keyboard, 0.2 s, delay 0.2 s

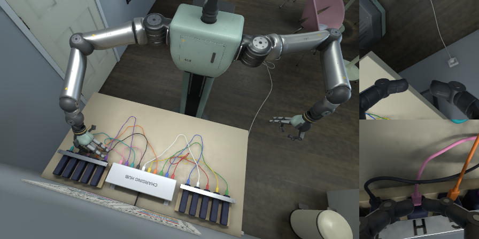R -463 919 260, 1 89 -46, 98 -11 -18, 8, tips 0 -15 130, 23 103 128, 0 11 132, -23 106 126. L 631 827 354, -19 97 -15, 59 -1 -81, 25, tips 0 22 129, 23 -102 129, 0 -21 131, -23 -103 129. Base. Camera 966, 4 89 46, 100 -5 0

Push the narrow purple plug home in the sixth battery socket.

R> d4 r23 w1 z18 thumb 0 -3 -1 index 0 0 1 middle 0 5 -1 ring 0 0 2
